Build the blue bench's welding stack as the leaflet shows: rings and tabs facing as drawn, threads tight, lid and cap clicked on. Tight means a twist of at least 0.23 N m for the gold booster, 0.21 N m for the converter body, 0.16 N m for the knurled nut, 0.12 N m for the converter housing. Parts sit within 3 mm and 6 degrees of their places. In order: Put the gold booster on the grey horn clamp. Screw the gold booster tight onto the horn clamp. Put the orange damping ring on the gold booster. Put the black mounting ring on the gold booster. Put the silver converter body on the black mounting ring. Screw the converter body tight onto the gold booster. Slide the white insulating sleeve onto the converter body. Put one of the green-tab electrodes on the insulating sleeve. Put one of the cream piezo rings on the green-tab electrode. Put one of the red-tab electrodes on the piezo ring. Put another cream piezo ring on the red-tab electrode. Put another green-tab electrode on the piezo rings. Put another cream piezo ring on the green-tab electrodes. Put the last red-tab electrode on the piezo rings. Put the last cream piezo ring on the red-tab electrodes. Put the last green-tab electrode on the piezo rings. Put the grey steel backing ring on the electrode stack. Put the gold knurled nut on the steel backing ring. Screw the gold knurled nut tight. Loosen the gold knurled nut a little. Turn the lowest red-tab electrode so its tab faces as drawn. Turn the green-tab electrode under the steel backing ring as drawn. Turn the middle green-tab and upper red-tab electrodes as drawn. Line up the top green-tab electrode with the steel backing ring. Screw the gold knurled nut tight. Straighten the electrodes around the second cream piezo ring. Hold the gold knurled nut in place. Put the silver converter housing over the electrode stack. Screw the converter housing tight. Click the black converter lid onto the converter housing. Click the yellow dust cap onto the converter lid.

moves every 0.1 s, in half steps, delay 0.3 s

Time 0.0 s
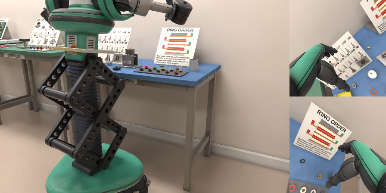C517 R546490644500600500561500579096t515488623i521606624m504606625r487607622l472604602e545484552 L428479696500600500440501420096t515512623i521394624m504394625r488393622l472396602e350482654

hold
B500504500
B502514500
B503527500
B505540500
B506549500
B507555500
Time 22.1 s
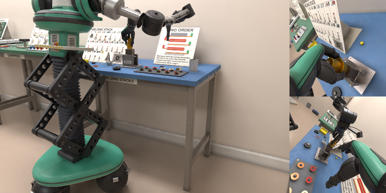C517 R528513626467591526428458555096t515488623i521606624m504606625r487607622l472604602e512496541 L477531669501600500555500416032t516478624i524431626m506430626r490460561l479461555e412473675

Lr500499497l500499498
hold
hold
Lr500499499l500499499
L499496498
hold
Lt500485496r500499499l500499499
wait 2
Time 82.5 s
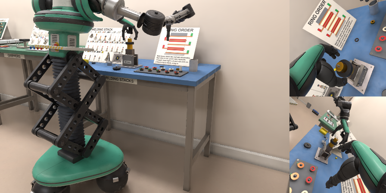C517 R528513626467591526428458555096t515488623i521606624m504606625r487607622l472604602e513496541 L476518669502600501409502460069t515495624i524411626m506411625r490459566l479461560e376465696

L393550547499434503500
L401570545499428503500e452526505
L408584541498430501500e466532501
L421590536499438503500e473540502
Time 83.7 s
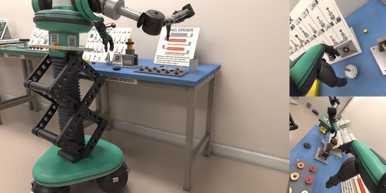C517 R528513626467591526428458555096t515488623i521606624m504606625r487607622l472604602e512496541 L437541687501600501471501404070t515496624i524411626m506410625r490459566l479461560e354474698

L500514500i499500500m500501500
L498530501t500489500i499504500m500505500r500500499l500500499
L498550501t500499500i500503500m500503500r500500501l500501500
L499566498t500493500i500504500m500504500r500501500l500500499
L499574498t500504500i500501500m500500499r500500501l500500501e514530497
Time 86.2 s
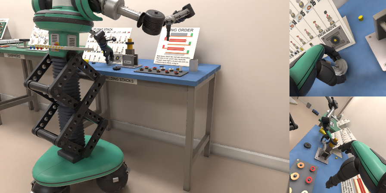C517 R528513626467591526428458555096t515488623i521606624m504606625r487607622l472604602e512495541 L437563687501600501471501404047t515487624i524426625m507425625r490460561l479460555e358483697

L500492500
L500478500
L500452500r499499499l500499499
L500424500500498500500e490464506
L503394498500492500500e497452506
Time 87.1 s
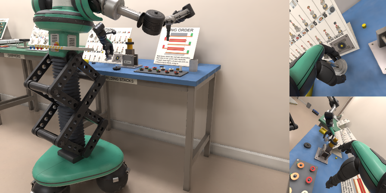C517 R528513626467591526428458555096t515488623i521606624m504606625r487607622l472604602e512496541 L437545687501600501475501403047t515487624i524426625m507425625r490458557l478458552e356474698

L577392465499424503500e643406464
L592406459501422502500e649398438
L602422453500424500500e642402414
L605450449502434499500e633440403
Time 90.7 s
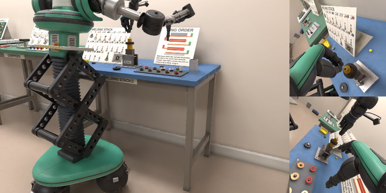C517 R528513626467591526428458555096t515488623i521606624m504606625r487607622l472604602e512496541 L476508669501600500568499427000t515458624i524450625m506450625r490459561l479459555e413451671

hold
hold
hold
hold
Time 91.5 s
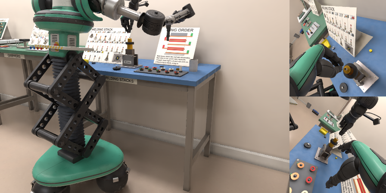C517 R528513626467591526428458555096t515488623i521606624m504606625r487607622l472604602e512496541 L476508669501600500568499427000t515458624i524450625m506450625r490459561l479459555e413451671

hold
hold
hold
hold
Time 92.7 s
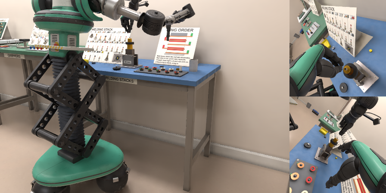C517 R528513626467591526428458555096t515488623i521606624m504606625r487607622l472604602e512496541 L476508669501600500568499427000t515458624i524450625m506450625r490459561l479459555e413451671

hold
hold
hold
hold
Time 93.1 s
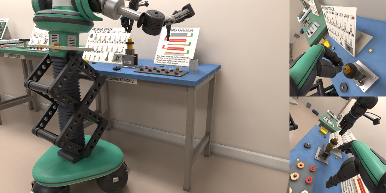C517 R528513626467591526428458555096t515488623i521606624m504606625r487607622l472604602e512496541 L476508669501600500568499427000t515458624i524450625m506450625r490459561l479459555e413451671

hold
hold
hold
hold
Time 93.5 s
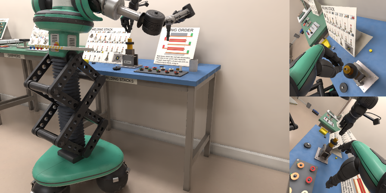C517 R528513626467591526428458555096t515488623i521606624m504606625r487607622l472604602e512496541 L476508669501600500568499427000t515458624i524450625m506450625r490459561l479459555e413451671

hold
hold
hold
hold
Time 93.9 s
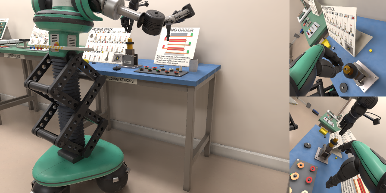C517 R528513626467591526428458555096t515488623i521606624m504606625r487607622l472604602e512496541 L476508669501600500568499427000t515458624i524450625m506450625r490459561l479459555e413451671

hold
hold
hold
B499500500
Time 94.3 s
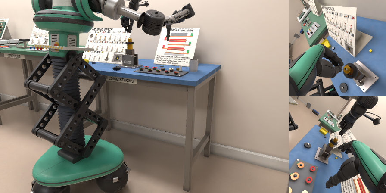C517 R528513626467591526428458555096t515488623i521606624m504606625r487607622l472604602e512496541 L476508669501600500568499427000t515458624i524450625m506450625r490459561l479459555e413451671

B493500500
B482500500
B470500500
B458500500
B449500500
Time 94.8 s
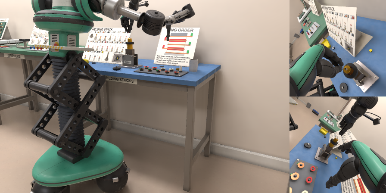C517 R527514625467591525428458555096t515488623i521606624m504606625r487607622l472604602e511496538 L476508668501600500568499427000t515458624i524450625m506450625r490459561l479459555e411451668

B441500500
L498498497 B436500500
B432500501
B431500501
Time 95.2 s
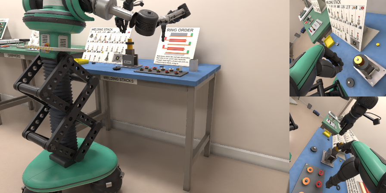C517 R518513613467591526428458555096t515488623i521606624m504606625r487607622l472604602e502496527 L466508656501600500568499427000t515458624i524450625m506450625r490459561l479459555e402451657

B432500500
B437500500
B444500500
B452500500
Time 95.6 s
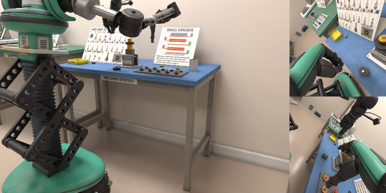C517 R499513588467591526428458555096t515488623i521606624m504606625r487607622l472604602e481496500 L447508631501600500568499427000t515458624i524450625m506450625r490459561l479459555e381451630

B462500500
B474500500
B487500500
hold
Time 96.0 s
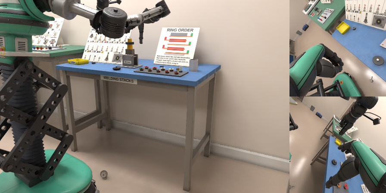C517 R485513570467591526428458555096t515488623i521606624m504606625r487607622l472604602e469496484 L433507613501600500568499427000t515458624i524450625m506450625r490459561l479459555e369451614

hold
hold
hold
hold
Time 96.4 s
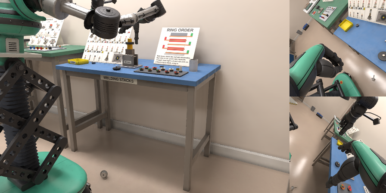C517 R482513567467591526428458555096t515488623i521606624m504606625r487607622l472604602e467496482 L430508609501600500568499427000t515458624i524450625m506450625r490459561l479459555e367451612

hold
hold
hold
Lt503498500i501496501m500499500
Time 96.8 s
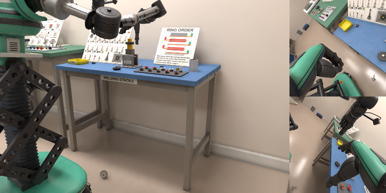C517 R482513567467591526428458555096t515488623i521606624m504606625r487607622l472604602e467496482 L430508609501600500568499427000t515458624i524450625m506450625r490459561l479459555e367451612

Lt528484494i506468504m501480506r500504507l501501502
Lt544470482i508436494m503440505r498492541l500501520
Lt541459467i502425477m499418489r494448558l493480545
Lt516456460i497445472m497425471r493403532l482436539
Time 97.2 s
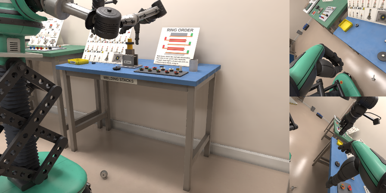C517 R482513567467591526428458555096t515488623i521606624m504606625r487607622l472604602e467496482 L431508610501600500568499427000t515458624i524449625m506449625r490459561l479459555e367451612

Lt498467468m496461477r494408493l479423511
Lt495484484i497492493m498486488l484445487
Lt494495497i499500501m499501501l495479486
Lt495504507i501510509m500536519r501511509l500499498
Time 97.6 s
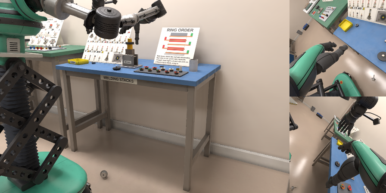C517 R482513567467591526428458555096t515488623i521606624m504606625r487607622l472604602e467496482 L431508610501600500568499427032t566408585i528365605m506357612r483386619l466418605e367451612

Lt490512514i502517513m500588508r504565520l506530514
Lt483518515i502522514m501600463r507600489l516570501
Lt479517510i502514508m501563438r507581446l519572470
Lt484511504i501509505l509543452
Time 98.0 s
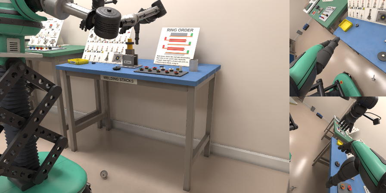C517 R482513567467591526428458555096t515488623i521606624m504606625r487607622l472604602e467496482 L431508610501600500568499427014t556401581i527367608m504376623r483367608l458386592e367451612

Lt493503499i500507503l506511468
Lt498503502m500500495l503500490
Lt500502501m500500498r500499495l501499495
L496510498493504499500
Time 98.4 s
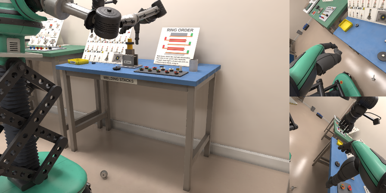C517 R482513567467591526428458555096t515488623i521606624m504606625r487607622l472604602e467496482 L431508610501600500568499427000t534420594i529386619m505460567r490463565l477464562e367451612

L492526493483508498500r500500498
L487548489468514496500r500500499e473514534
L480562486456520491500e458516547
L472574484447524484500e437532563
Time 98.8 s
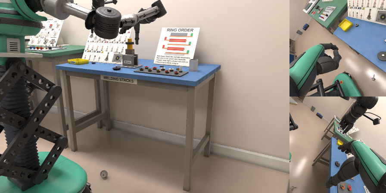C517 R482513567467591526428458555096t515488623i521606624m504606625r487607622l472604602e467496482 L430508609501600499568498426000t533421595i529390621m505460564r491462559l478463555e367451612

L463578484440524476500e416554575
L457578493439520466500e387574581
L449576504440516456500e361588575
L439576526451504447500
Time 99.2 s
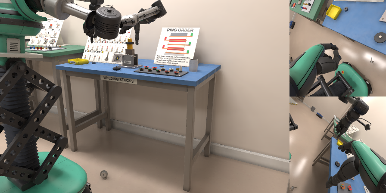C517 R482513567467591526428458555096t515488623i521606624m504606625r487607622l472604602e467496482 L426523605507594465554467423000t533422595i529390621m505460564r491462558l478462554e354458626

L428580548463492443500
L424584564477480448500
L426586572489470460500
L430588572496464472500
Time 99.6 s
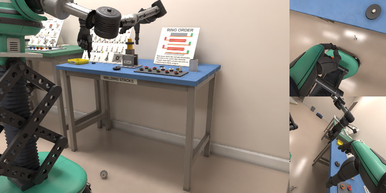C517 R482513567467591526428458555096t515488623i521606624m504606625r487607622l472604602e467495482 L418536605525572435534431436000t533422595i529390621m505460564r491462558l478462554e332472636

L434590570496462481500e410524480
L432594562497462490500e434518480
L431594556498460497500
L425596545497462502500
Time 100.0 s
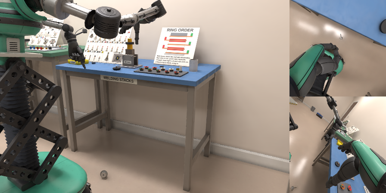C517 R482513567467591526428458555096t515488623i521606624m504606625r487607622l472604602e467495482 L404553619556553436521417449000t533422595i529390621m505460564r491462558l478462554e301483636

L421596538495462503500
L417596529494464506500
L414594519493466508500
L410592512494468510500
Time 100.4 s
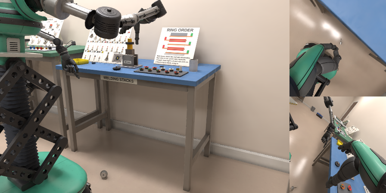C517 R482513567467591526428458555096t515488623i521606624m504606625r487607622l472604602e467495482 L388575632574549454531414459000t533422595i529390621m505460564r491462558l478462554e287488631

L408588504493468511500e480514486
L403586495494470513500e483512487
L402582489494470513500
L400578481492472514500
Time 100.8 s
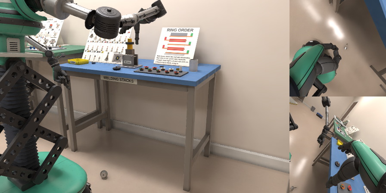C517 R482513567467591526428458555096t515488623i521606624m504606625r487607622l472604602e467495482 L373592636580551469542414471000t533422595i529390621m505460564r491462558l478462554e283492628

L398574475493474516500
L395570470493476516500
L397566464493476516500
L397560460493476516500e474522471
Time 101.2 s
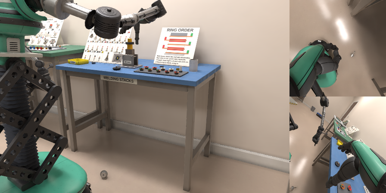C517 R482513567467591526428458555096t515488623i521606624m504606625r487607622l472604602e467495482 L353609635581556483554417486000t533422595i529390621m505460564r491462558l478462554e279495625

L396556456493478516500e464524461
L393552450494478517500e461526456
L393548446494480517500e462522453
L401538448493482516500e464518454
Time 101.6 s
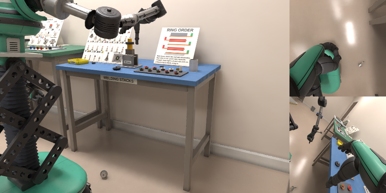C517 R482513567467591526428458555096t515488623i521606624m504606625r487607622l472604602e467495482 L332624628577564493564423500000t533422595i529390621m505460564r491462558l478462554e275499620

L411532449494484513500e468514456
L428524458495486512500e476512466
L447516468496490509500e482508473
L469508483499494505500
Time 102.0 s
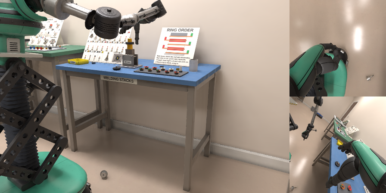C517 R482513567467591526428458555096t515488623i521606624m504606625r487607622l472604602e467496482 L310634618569572500572432513000t533422595i529390621m505460564r491462558l478462554e267503611

L488504491499498503500
hold
L500500500
hold
